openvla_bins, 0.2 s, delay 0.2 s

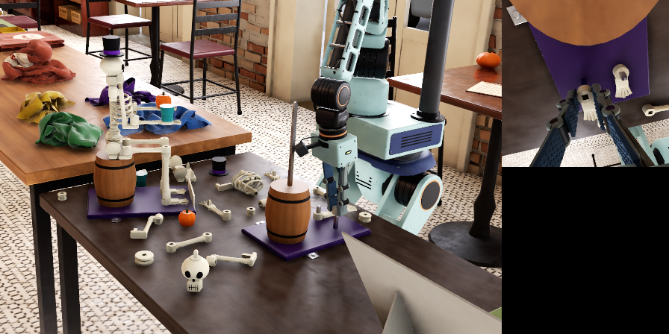R 204 88 1658, 11 89 45, -58 -31 75, 22. Base. Camera 741, 4 -93 -36

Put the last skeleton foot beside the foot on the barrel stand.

128 130 129 128 128 128 1 128 128 128
